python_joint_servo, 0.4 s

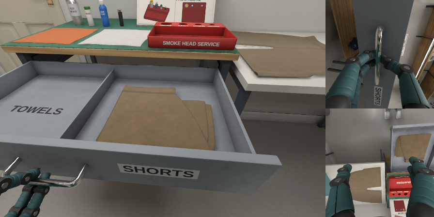R joints 107 72 -64 93 -70 109 139, 455 -260 1177, 0 0 -100, 0 100 0, 126, tips 0 -75 146, 12 74 147, -12 74 147. L joints -37 10 -13 118 -142 -11 -34, 292 252 776, 99 0 -16, 16 0 99, 0, tips 0 6 144, 12 -9 147, -12 -9 147. Torso joints 477. Base. Head 6 40. Camera 195 9 1039, 76 8 -65, 10 -99 0
right.servo_j([1.867, 1.263, -1.120, 1.616, -1.225, 1.908, 2.426])
right.gripper.move(0.126)
right.move_thumb(0.000, -0.075, 0.146)
right.move_index(0.012, 0.074, 0.147)
right.move_middle(-0.012, 0.074, 0.147)
left.servo_j([-0.644, 0.180, -0.235, 2.063, -2.480, -0.200, -0.592])
left.gripper.move(0.000)
left.move_thumb(0.000, 0.006, 0.144)
left.move_index(0.012, -0.009, 0.147)
left.move_middle(-0.012, -0.009, 0.147)
torso.move(0.477)
base.move(0.000, 0.000, 0.000)
head.move(0.101, 0.701)

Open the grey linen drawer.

right.servo_j([1.867, 1.266, -1.119, 1.620, -1.223, 1.908, 2.427])
left.servo_j([-0.646, 0.178, -0.236, 2.066, -2.476, -0.196, -0.597])
left.move_thumb(0.000, -0.013, 0.131)
left.move_index(0.012, 0.012, 0.136)
left.move_middle(-0.012, 0.012, 0.136)
